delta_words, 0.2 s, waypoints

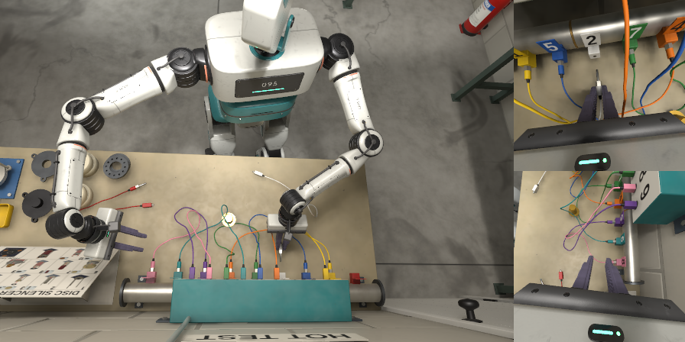R -267 992 96, 42 90 -7, -14 -1 -99, 30. L 193 1144 103, 0 91 -42, -100 1 0, 13. Base. Camera 1214, 9 94 32, 100 -9 0

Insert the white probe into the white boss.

L right 0 tipaway 0 close 4
